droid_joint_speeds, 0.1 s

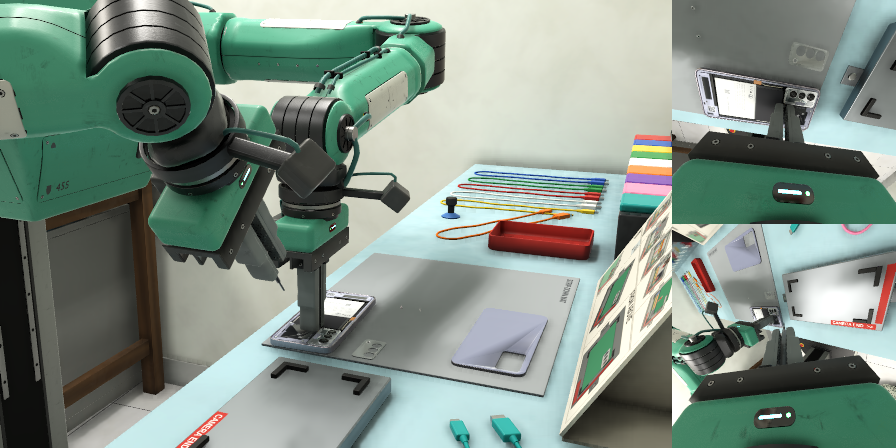R joints 87 71 -84 108 -57 70 -147, 534 -285 155, 1 65 -76, -2 -76 -65, 8. L joints 90 7 -100 99 88 -81 94, 482 -85 20, 0 0 -100, 4 -100 0, 4. Torso joints 541. Base. Camera 807 -786 337, -38 89 -26, 92 39 0

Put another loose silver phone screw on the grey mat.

[0.00, 0.00, 0.00, 0.00, 0.00, 0.00, 0.00, 1.00, 0.00, -0.01, 0.00, -0.01, 0.00, -0.01, 0.01, 1.00, 0.000, 0.000, 0.000, 0.00]
